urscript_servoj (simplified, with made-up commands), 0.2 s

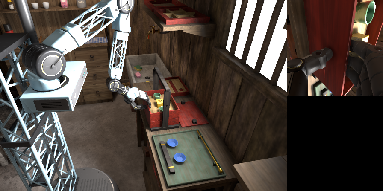R joints -47 64 -1 135 29 -63 15, 513 280 114, 73 10 -68, 67 9 73, 8, tips 0 -17 175, 30 14 178, 0 14 178, -30 14 178. Torso joints 733. Base. Camera 449 -827 937, 4 83 -56, 100 -5 -1
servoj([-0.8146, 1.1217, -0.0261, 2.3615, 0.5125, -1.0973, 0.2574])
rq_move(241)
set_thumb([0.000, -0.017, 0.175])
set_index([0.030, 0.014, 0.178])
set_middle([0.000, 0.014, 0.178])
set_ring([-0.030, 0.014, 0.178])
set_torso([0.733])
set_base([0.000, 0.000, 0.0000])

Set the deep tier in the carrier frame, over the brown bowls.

servoj([-0.8109, 1.1183, -0.0248, 2.3683, 0.5054, -1.1064, 0.2645])
rq_move(255)
set_thumb([0.000, -0.002, 0.169])
set_index([0.030, 0.002, 0.172])
set_middle([0.000, 0.003, 0.173])
set_ring([-0.030, 0.003, 0.173])
set_base([0.000, 0.000, -0.0002])
